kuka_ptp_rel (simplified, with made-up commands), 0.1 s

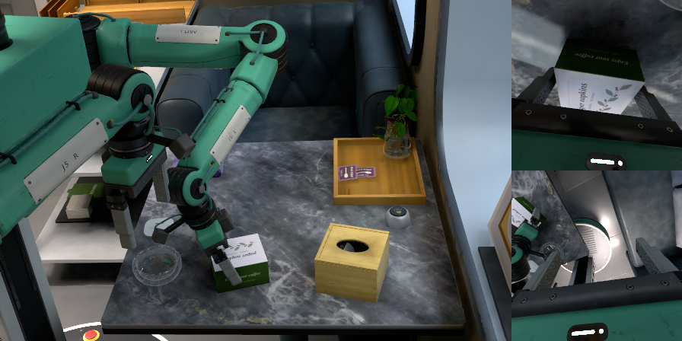R joints 104 54 -81 123 108 -102 72, 448 -225 1090, 0 0 -100, 0 -100 0, 110. L joints 87 16 -115 117 61 -82 -42, 456 41 790, 29 17 -94, -49 87 0, 110. Torso joints 597. Camera 908 -956 1683, -30 79 -53, 95 31 -8

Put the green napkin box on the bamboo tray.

L: PTP_REL {A1 -0.05, A2 -0.03, A3 0.06, A4 -0.12, A5 0.12, A6 -0.08, A7 0.12}
L: GRIP(107.0)
